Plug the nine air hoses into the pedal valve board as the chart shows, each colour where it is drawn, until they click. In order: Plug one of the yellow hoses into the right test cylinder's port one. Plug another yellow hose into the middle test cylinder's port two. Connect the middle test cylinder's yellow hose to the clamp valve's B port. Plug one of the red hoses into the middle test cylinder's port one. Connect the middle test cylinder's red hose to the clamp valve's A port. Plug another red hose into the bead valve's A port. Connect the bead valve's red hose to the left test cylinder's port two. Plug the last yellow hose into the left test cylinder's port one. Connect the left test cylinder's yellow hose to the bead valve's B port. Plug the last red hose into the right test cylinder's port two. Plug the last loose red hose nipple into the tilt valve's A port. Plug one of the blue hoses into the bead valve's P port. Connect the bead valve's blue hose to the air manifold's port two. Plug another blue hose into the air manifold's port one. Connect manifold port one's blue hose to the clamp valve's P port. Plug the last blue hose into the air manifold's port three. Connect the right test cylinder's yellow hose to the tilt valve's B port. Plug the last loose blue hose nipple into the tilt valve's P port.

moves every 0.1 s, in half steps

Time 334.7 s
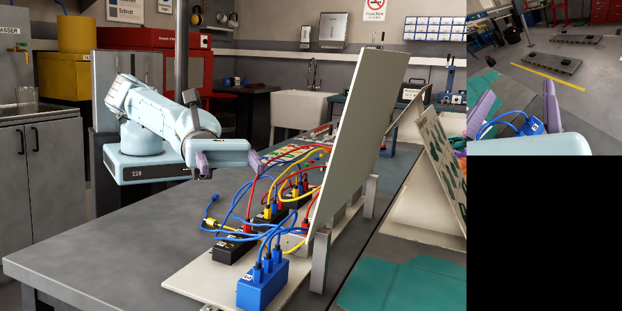C514 R495547392519506402402500481072e438535508

hold
R493500521511500501500
R486502547523498503500
R476498569536496506500e426420515
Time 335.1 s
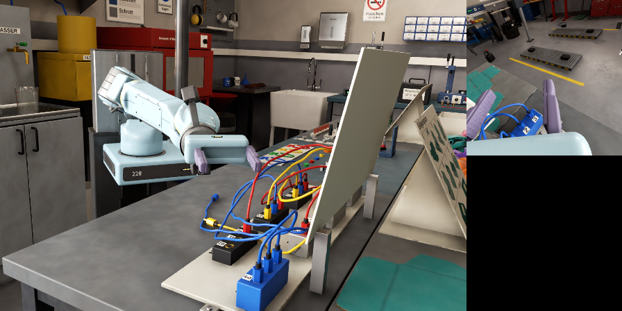C514 R493547397519514403402500480072e432528509

R476506582545492509500e429410523
R476508587546490511500e443408530
R476508587546490511500e454416534
R473512583546490511460e454440530
